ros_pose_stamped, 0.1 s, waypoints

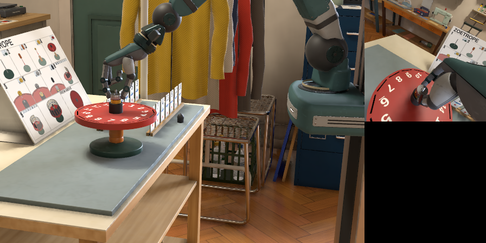R 618 183 163, 5 32 -95, 99 -14 0, 10, tips 9 29 123, 15 64 125, 6 45 63. Camera 363 1689 541, 5 -96 -28, -100 -6 2
pose: {position: {x: 0.6184, y: 0.1832, z: 0.1631}, orientation: {x: -0.745, y: -0.646, z: -0.125, w: 0.108}}
gripper: {position: 0.0105}
thumb: {thumb_x: 0.0092, thumb_y: 0.0288, thumb_z: 0.1235}
index: {index_x: 0.0153, index_y: 0.0637, index_z: 0.1250}
middle: {middle_x: 0.0065, middle_y: 0.0448, middle_z: 0.0627}

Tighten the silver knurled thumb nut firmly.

pose: {position: {x: 0.6189, y: 0.1790, z: 0.1630}, orientation: {x: -0.745, y: -0.647, z: -0.122, w: 0.108}}
gripper: {position: 0.0000}
thumb: {thumb_x: 0.0241, thumb_y: 0.0488, thumb_z: 0.1174}
index: {index_x: 0.0177, index_y: 0.0470, index_z: 0.1195}
middle: {middle_x: 0.0065, middle_y: 0.0449, middle_z: 0.0628}
